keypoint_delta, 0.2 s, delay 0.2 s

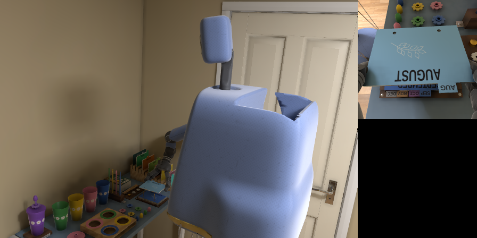R -93 956 1848, -30 72 -62, -84 10 54, 145, tips 0 -82 176, 15 78 177, -15 93 176. Base. Camera 1034, 2 26 97, 100 -6 0

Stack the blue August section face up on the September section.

R501505498482505509510499499t500512503i500481504m500500500 B500500500
